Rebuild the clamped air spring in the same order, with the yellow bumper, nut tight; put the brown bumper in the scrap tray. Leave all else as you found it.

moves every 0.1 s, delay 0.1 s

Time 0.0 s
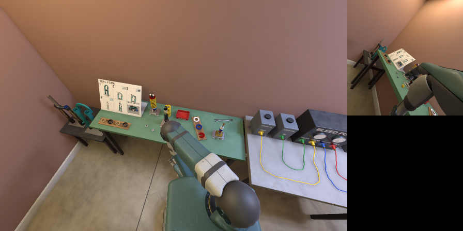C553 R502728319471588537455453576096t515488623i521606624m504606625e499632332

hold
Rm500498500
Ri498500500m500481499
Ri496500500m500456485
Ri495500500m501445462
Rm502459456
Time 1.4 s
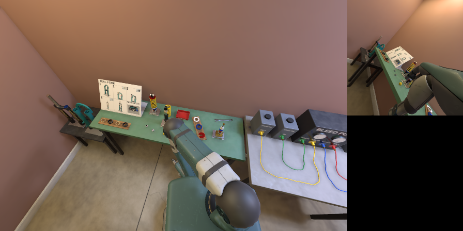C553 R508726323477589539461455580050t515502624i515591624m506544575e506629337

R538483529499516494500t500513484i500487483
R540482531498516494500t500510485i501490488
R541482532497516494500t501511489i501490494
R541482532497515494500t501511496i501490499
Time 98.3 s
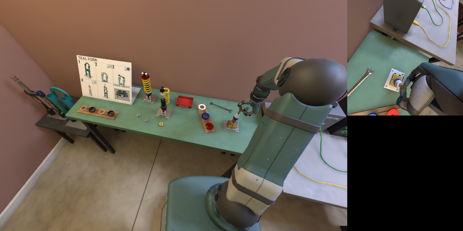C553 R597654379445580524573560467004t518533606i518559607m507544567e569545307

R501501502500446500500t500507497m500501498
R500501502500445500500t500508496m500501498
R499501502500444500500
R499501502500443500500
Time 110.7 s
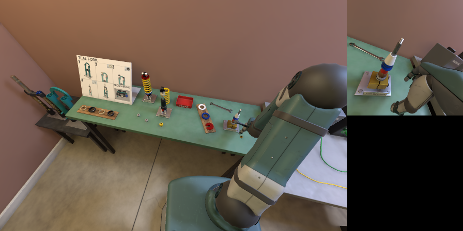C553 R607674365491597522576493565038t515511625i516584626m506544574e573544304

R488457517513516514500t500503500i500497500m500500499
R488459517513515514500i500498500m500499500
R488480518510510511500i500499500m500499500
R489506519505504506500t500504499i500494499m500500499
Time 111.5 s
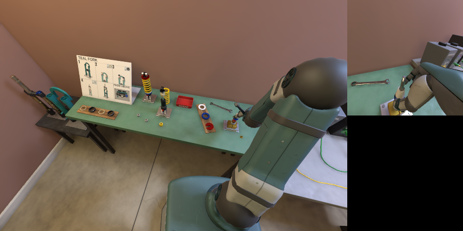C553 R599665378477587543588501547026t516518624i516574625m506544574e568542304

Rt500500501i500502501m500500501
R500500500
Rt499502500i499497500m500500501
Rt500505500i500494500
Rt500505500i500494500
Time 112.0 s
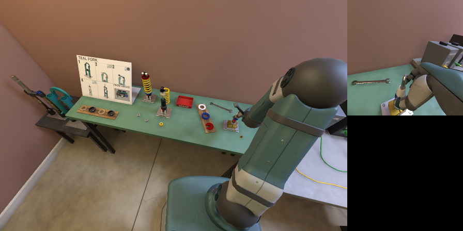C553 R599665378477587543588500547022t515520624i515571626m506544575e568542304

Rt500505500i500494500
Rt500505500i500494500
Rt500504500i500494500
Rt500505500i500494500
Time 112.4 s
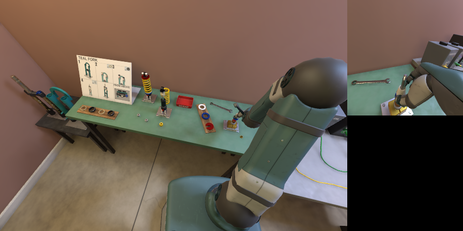C553 R599665378477587543588500547013t515526625i515564626m506544575e568542304

Rt499505500i500494500
Rt500505500i500498500
Rt500501500i501496499
Rt500505498i501492497m500500499
Rt501508497i502488496m500500497
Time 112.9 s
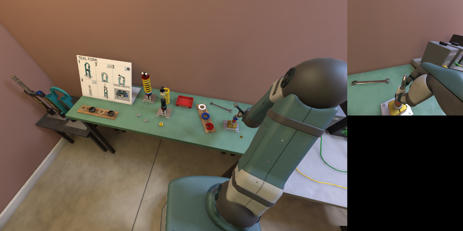C553 R599665378477587543588500547009t515529625i515562626m506544575e568542304

Rt501511497i502487496
Rm500500497
Rm500500497
Rm500500497
Rm500500497
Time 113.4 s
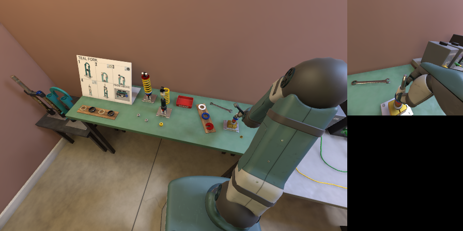C553 R599665378477587543588500547008t515530624i516561626m507544569e568542304

hold
R500499500m500500497
R500494500
R500487500m500500497
R499479500
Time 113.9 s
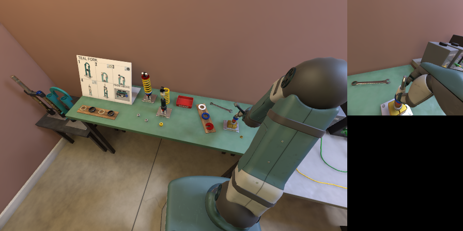C553 R599662378477587543588500547008t515530624i516561626m507544566e567541302

R499472500m500500497
R499468500
R500467500
R500473500
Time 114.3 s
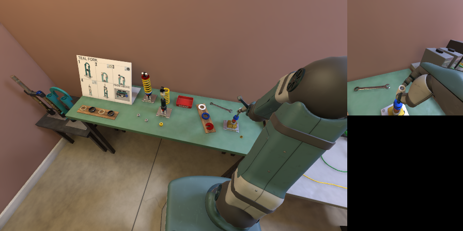C553 R599649378477587543588500547008t515530624i516561626m507544563e561535292

R499480500
R500489500
hold
hold
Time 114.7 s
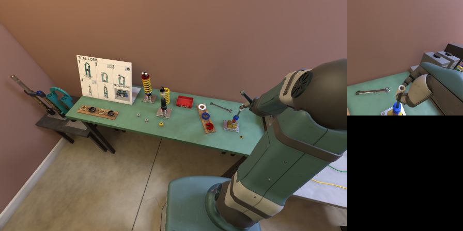C553 R599644378477587543588500547008t515530624i516561626m507544563e559533288

hold
hold
R510500499504502498500
R521501498508504495500
R533508498510506494500
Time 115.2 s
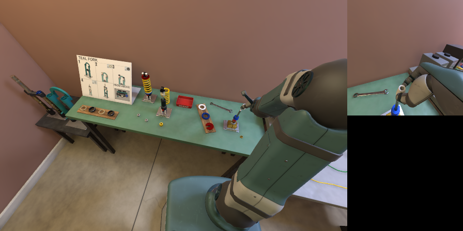C553 R603644378481585548589495545008t515530624i516561626m507544563e561534289

R538517498509507494500
R534531498504507498500
R526543498499505501500
R521548499496504503500
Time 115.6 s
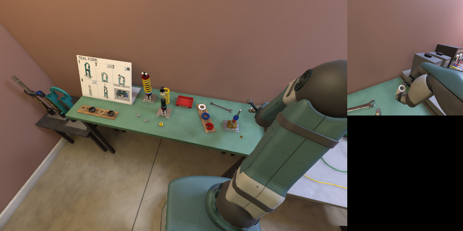C553 R617656378489583555593489536008t515530624i516561626m507544563e572541300

R520549499494503504500
R520549499494503504500
R519549499494503504500
R514546499496502503500
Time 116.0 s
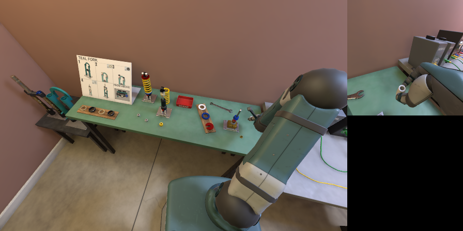C553 R625678378486586548595498532008t515530624i516561626m507544563e583555311

R509541498498502502500
R504530498
R502520499
R500510499
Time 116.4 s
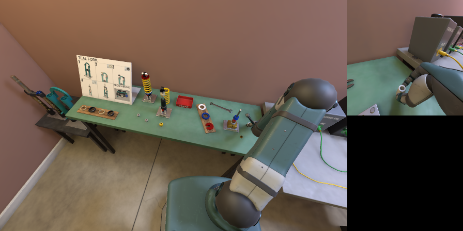C553 R627692377485587547595500530008t515530624i516561626m507544563e589565317

hold
R500500500
hold
Rt501508498i501491498m500501500
Rt500503499i500497499m500501500
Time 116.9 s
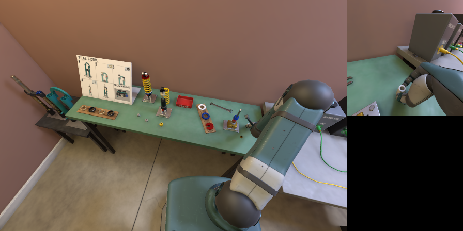C553 R627693377485587547595500531008t515530624i516561626m507544563e590566318

Rt500499500i500501500m500499500
Rt500497500i500503500m500499500
Rt500495500i500505500
Rt500483500i500518499m500501504
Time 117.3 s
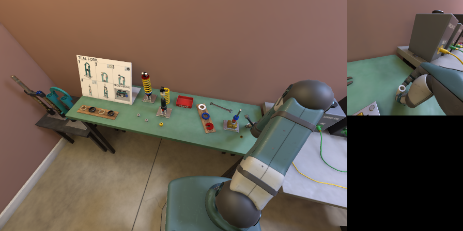C553 R627693377485587547595500531013t515526624i515564626m507544563e590566318

Rt500488500i500515499m500499504
Rt500493500m500498507
Ri500502500m499499507
Rm499501506
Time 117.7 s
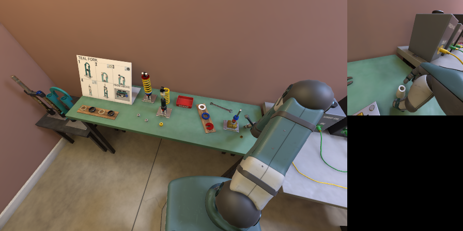C553 R627693377485587547595500531031t515515625i515579625m507542570e590566318

R501498499
R502491495m500501502
R502482491500501500500
R496470490
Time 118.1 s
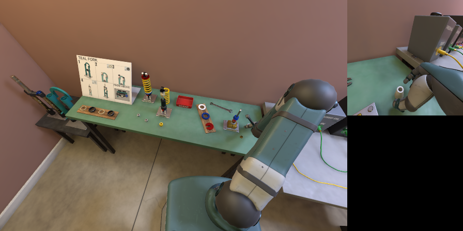C553 R627689375486587547595500530031t515515625i515579625m506544574e589562315

R490461492500499500500
R483457496500498500500
R478456499500496500500
R473458501499495500500
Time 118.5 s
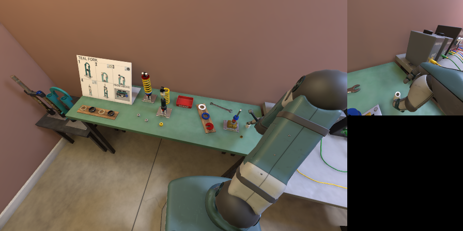C553 R621671373485587547595499532031t515515625i515578625m506544574e579548306

R469462501499494500500
R461476502500493501500
R457492503500492501500
R465510508500493500500
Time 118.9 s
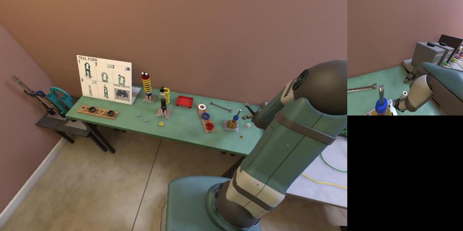C553 R606660373480587544591500542031t515515625i515578625m506544574e568539299

R478522513500494500500
R488523513
R493517510500498501500
R496508505
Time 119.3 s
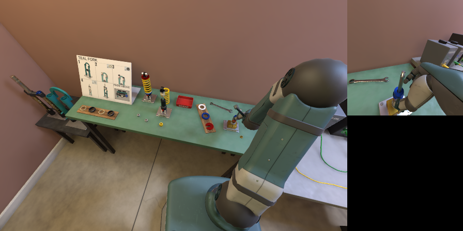C553 R599669378477587543588500547031t515515625i515578625m506544574e569544306

R498503501
hold
R500500500
Rt500505500i500495500
hold
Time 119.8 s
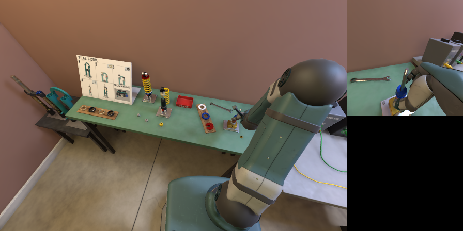C553 R599669378477587543588500547031t515515625i515578625m506544574e570545307

Rt500505500i500495500
Rt500505500i500495500
Rt500504500i500495500
Rt500504500i500495500
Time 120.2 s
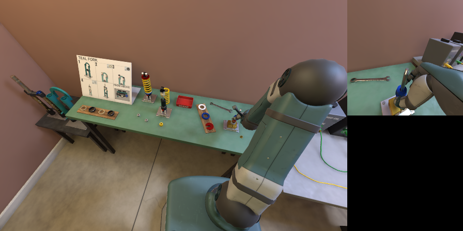C553 R599669378477587543588500547021t515522625i516572625m506544574e570545307

Rt500505500i500495500
Rt500505500i500495500
Rt500505500i500495500
Rt500505500i500495500
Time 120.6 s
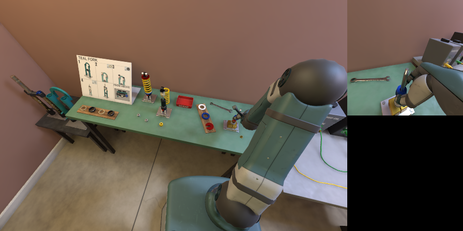C553 R599669378477587543588500547014t516527625i516566626m506544574e570545307

Rt500503499i500497499
Rt500507498i501493498m500500498
Rt500511497i501490497m500500497
Rm500500497
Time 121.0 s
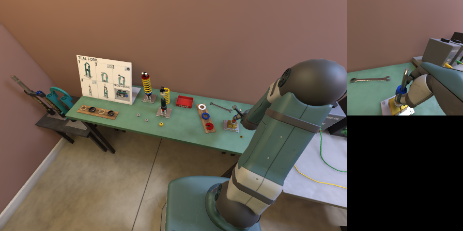C553 R599669378477587543588500547011t515528624i515565625m506544572e570545307

Rt500511497i501489497m500500497
Rm500500497
Rm500500497
hold
Rm500500497
hold
R500498500
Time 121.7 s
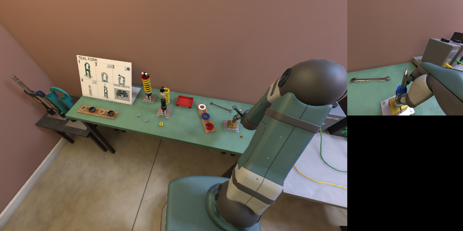C553 R599669378477587543588500547011t515529624i515565625m506544567e570545307

R500491500m500500497
R500483500
R500473500
R500465500
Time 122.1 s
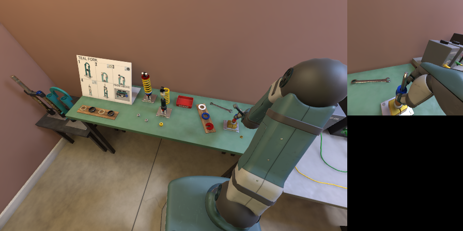C553 R599664378477587543588500547011t515528624i515565625m506544564e567541302

R500461499
R500461499
R500468500
R500478500
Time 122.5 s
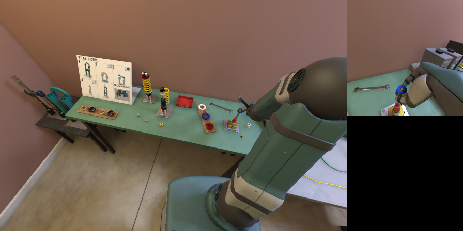C553 R599648378477587543588500547011t515528624i515564625m506544563e560534290

R500489501
hold
hold
hold
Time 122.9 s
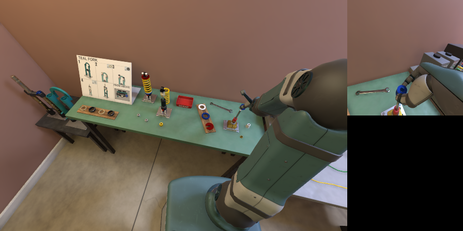C553 R599644378477587543588500547011t515528624i515564625m506544563e559533288

hold
R511500500505502497500
R522502501510504494500
R531512505510505494500
R535525511508505495500
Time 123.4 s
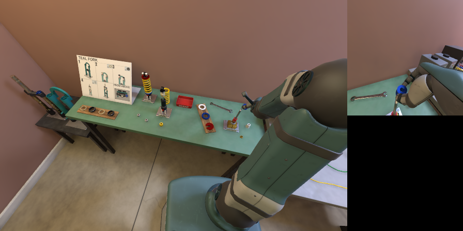C553 R605645379483584551590491544011t515528624i515565625m506544563e564536293

R533536517502504499500
R529542520497503502500
R526544521495502503500
R525545521495502503500
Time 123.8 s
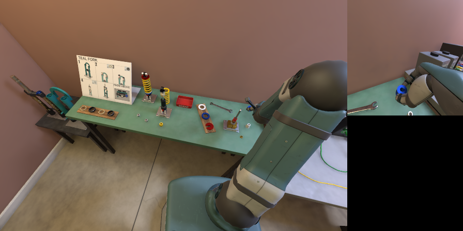C553 R618660387486584553592491539011t515528624i515565625m506544563e576548308

R525545521495502504500
R524545521495502504500
R518543515496501502500
R512541509497500501500
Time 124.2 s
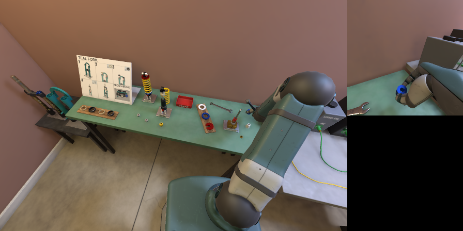C553 R628680396482587547593499537011t515528624i515565625m506544563e585564320

R506533504
R503522501
R501511499
hold
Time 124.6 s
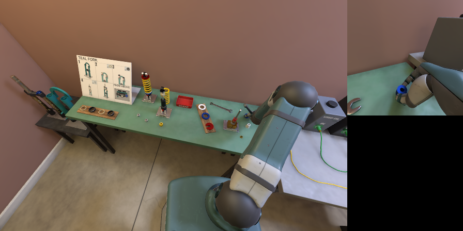C553 R630692397482587545593500537011t515528624i515565625m506544563e588572324

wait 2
Rt500508498i501492498m500501499
Rt500503499i500497499m500500499
Rt500499500i500501500m500499500
Rt500497500i500503500m500499501
Rt500495500i500505500m500500501
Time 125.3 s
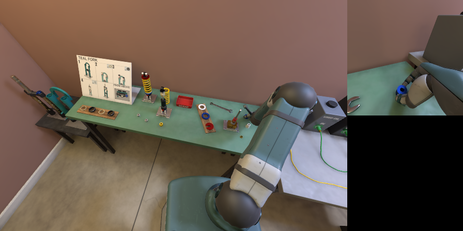C553 R630693397482587545593500537014t515527624i515567625m506544563e588572324

Rt500492500i500509500m500500505
Rt500494500i500506500m500500506
Rt500497500m500500506
Rm500500506
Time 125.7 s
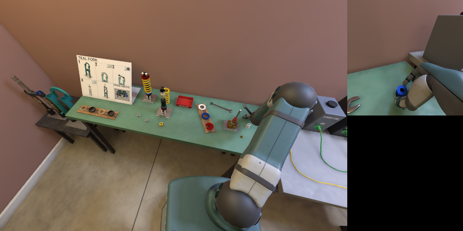C553 R630693397482587545593500537024t515520624i515574625m506544569e588572324

hold
R500499499m500500503
R502492496500501500500
R503482491500502500500
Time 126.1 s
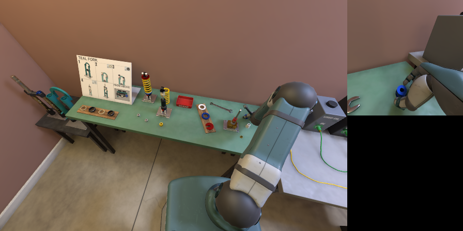C553 R630691396482587545593500537024t515520624i515574625m506544574e588571323

R498472485m500500501
R492467479500501500500
R485463476
R480464475
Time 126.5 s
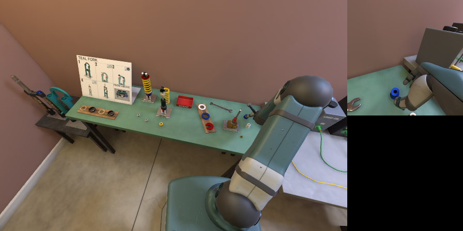C553 R627678388483587546594500535024t515520624i515574625m506543574e584558315

R475467475500499500500
R472471474499498500500
R467480474499497500500
R462490476500496501500
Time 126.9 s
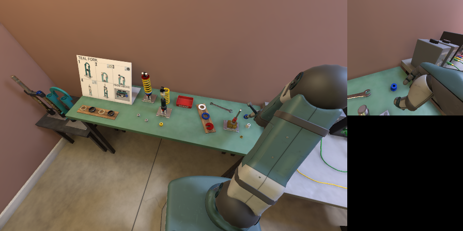C553 R616666377482587546593499537024t515520624i515574625m506543574e575545304

R460498487500495501500
R463504499500493501500
R474514508499494500500
R485522513500496500500
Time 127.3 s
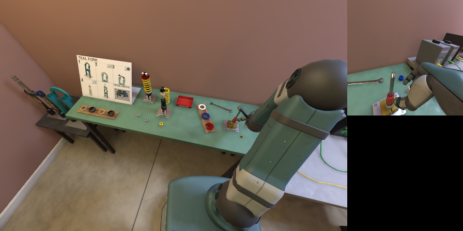C553 R601667374479587544589500545024t515520624i515574625m506543574e570543304

R492522513500497501500
R495516510500498500500
R497508504
hold
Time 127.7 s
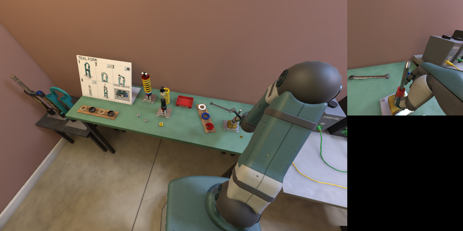C553 R599675378477587543588500547024t515520624i515574625m506543574e572548311

hold
Rt500505500i500495500
R500500501
Rt500505500i500495500
Rt500504500i500494500
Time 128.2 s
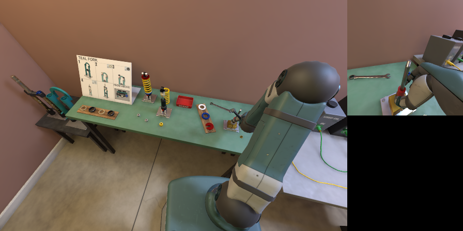C553 R599675378477587543588500547018t515524624i515570626m506543574e572548311

Rt500504500
Rt500504500i500494500
Rt500504500i500494500
Rt500504500i501494500
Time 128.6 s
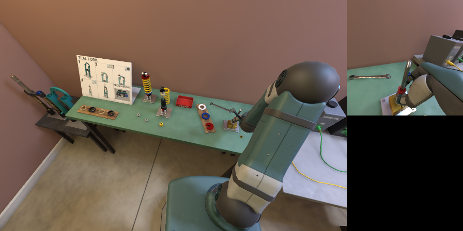C553 R599675378477587543588500547011t515528624i515564626m506543574e572548311

Rt500502500
Rt500503499i501496499m500500499
Rt501508498i501492497m500500497
Rt501511497i501489496
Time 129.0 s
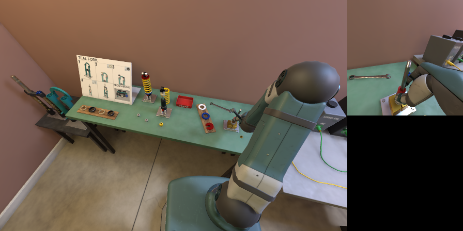C553 R599674378477587543588500547008t515529625i516561626m506544574e572548311

Rm500500497
Rt501511497m500500497
Rm500500497
Rm500500497
hold
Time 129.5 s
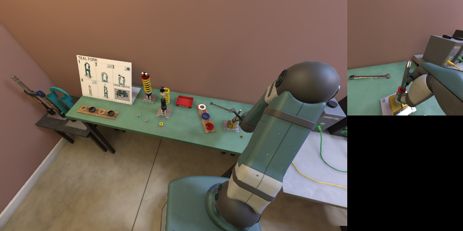C553 R599675378477587543588500547007t516530624i516560625m507544568e572548311

Rm500500497
R500499500
R500493500m500500497
R500485500
R499476499m500501497
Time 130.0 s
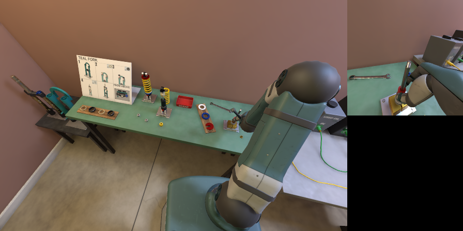C553 R599672378477587543588500547007t516530624i516560625m507544565e570546309

R499469499
R500464500
R500463500
R499463500
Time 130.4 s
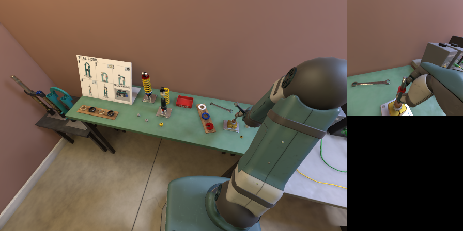C553 R599659378477587543588500547008t516530624i515561625m507545563e565538298

R499465500
R500473500
R500481500
R500490501
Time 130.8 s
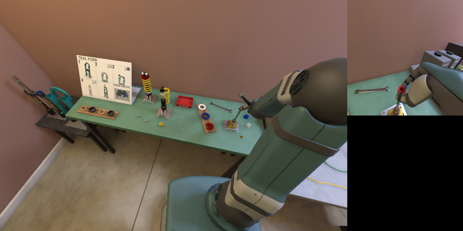C553 R599646378477587543588500547008t516530624i515561625m507545563e560533289

hold
hold
hold
hold
R507500492500502500500
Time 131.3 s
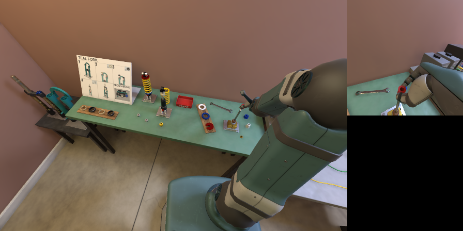C553 R599644378477587543588500547008t516530624i515561625m507545563e559533289

R515500483500505500500
R524501473500508500500
R530503468500510500500
R531513467500510500500
